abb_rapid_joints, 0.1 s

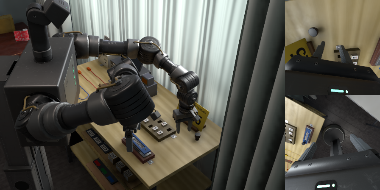R joints 125 27 -104 137 -69 23 -145, 372 -168 332, 0 0 -100, -25 -97 0, 110. L joints 84 11 -111 60 -68 6 66, 617 164 66, 0 0 -100, -97 -25 0, 48. Torso joints 797. Base. Camera 374 -1055 1164, 3 81 -59, 100 -3 0
T_ROB_R: MoveAbsJ [124.9,26.8,-103.5,137.0,-68.6,22.9,-144.7], vmax, fine, tool0;
T_ROB_R: g_MoveTo 110.0;
T_ROB_L: MoveAbsJ [84.3,10.6,-110.8,59.5,-68.3,5.9,65.9], vmax, fine, tool0;
T_ROB_L: g_MoveTo 48.0;
Set_torso [796.9];
Set_base [0.0,0.0,0.0];

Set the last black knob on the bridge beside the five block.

T_ROB_R: MoveAbsJ [124.9,27.0,-103.6,137.1,-68.6,22.9,-144.8], vmax, fine, tool0;
T_ROB_L: MoveAbsJ [87.6,6.6,-113.7,55.8,-71.9,9.4,58.9], vmax, fine, tool0;
